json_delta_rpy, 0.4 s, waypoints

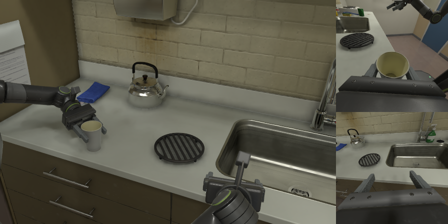R 627 -43 155, 53 75 -41, 82 -57 0, 100. L 372 426 64, 39 -84 -38, -91 -42 0, 65. Camera 255 -524 661, 34 81 -48, 93 -37 2

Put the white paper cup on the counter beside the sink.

{"left": {"position": {"x": -0.5, "y": -0.6, "z": 29.2}, "rotation": {"roll": 0.1, "pitch": 0.0, "yaw": 0.0}, "grip": 0.58}}
